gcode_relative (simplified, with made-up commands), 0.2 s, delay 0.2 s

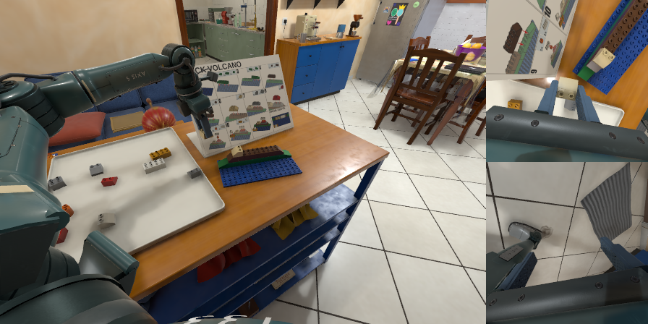R 5 -339 481, -43 0 -90, -69 -64 33, 110. L 511 414 982, 18 -9 -98, -40 -92 1, 31. Base. Head 30 39. Camera 103 43 1291, 67 39 -63, 50 -86 0

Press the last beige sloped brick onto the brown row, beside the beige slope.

T2 G91 G1 X18.4 Y-35.3 Z-6.5 A-0.4 B-1.3 C-6.4 S23.9
